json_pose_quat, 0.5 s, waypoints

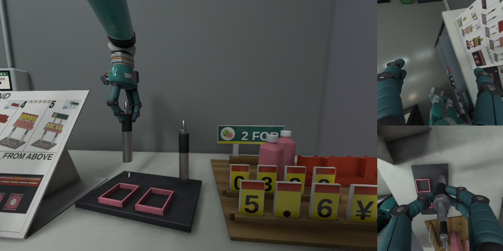R 577 -208 210, -1 1 -100, 51 -86 -1, 18, tips 0 -17 145, 12 18 146, -12 18 146. L 390 323 375, 50 1 -86, 30 -94 17, 126, tips 0 75 145, 12 -74 147, -12 -74 147. Base. Head -46 6. Camera 172 -66 226, 69 -71 -11, -72 -70 0
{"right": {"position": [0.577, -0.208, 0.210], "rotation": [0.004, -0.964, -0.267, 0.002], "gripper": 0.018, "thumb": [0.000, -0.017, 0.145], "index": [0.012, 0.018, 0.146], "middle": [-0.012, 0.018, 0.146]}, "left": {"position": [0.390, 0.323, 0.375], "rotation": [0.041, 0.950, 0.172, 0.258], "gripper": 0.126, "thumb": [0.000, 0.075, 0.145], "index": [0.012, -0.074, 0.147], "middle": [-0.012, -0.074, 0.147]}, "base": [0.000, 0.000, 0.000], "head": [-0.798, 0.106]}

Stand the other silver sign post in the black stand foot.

{"right": {"position": [0.577, -0.209, 0.176], "gripper": 0.004, "thumb": [0.000, -0.004, 0.141], "index": [0.012, 0.007, 0.142], "middle": [-0.012, 0.006, 0.142]}, "head": [-0.796, 0.106]}
